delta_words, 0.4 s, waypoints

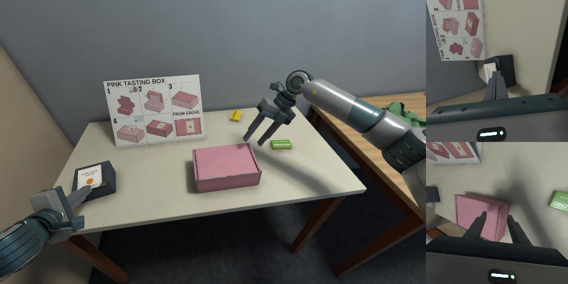R 152 500 555, -46 89 -7, 88 46 13, 60. L -419 526 349, -12 52 85, 20 85 -49, 0. Base. Camera 624, -1 68 74, 100 1 0

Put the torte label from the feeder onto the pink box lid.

R up 1 near 1 tipaway 0 L right 46 up 73 near 3 tipnear 3 cw 1 tipright 1 close 1 B500500500
